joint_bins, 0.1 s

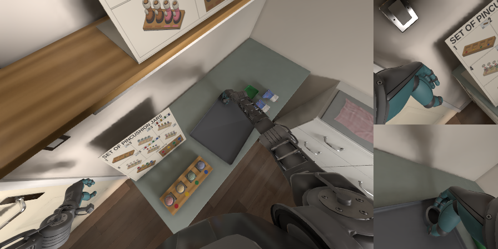R joints 31 31 -29 41 35 -30 14, 624 -482 22, 1 0 -100, 97 -26 1, 50, tips 15 14 124, 24 79 125, 6 78 125, -10 42 57. L joints -23 118 -41 138 -12 -45 134, 296 429 209, 0 2 -100, -96 -28 -1, 29, tips 15 -25 124, 24 -69 125, 6 -69 126, -10 -40 66. Torso joints 613. Base. Head -19 69. Camera 213 -18 871, 34 -12 -93, -33 -94 0

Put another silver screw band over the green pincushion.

122 138 126 149 133 119 128 94 128 128 128 128 128 128 128 128 128 128 128 128 128 128 128 128 128 128 128 78 128 128 128 128 128 128 128 128 128 128 128 128 128 128 128 128 128 128
